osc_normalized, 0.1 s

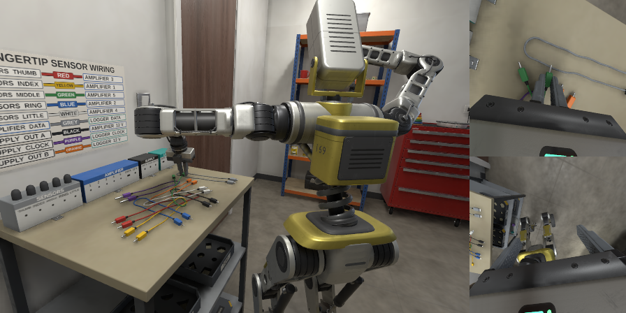R 290 -180 352, 0 0 -100, 0 -100 0, 110. L 411 441 33, 28 -12 -95, -38 -93 0, 12. Base. Camera -596 425 388, 94 -20 -27, -20 -98 4

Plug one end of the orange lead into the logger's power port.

[0.000, 0.000, 0.000, 0.000, 0.000, 0.000, -1.00, 0.002, 0.000, -0.029, 0.000, 0.000, 0.000, 1.00, 0.000, 0.000, 0.000]
